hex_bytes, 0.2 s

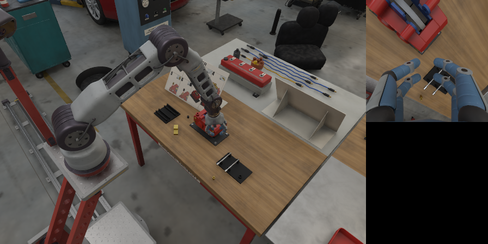R 174 999 850, 20 98 9, 98 -20 -6, 26, tips 18 -21 147, 18 21 147, -18 21 147, -18 -21 146. Base. Camera 1149, 0 74 67, 100 1 0

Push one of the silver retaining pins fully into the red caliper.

65F83C8476BC949A75CAD800800800800800800800800800800800800800800800
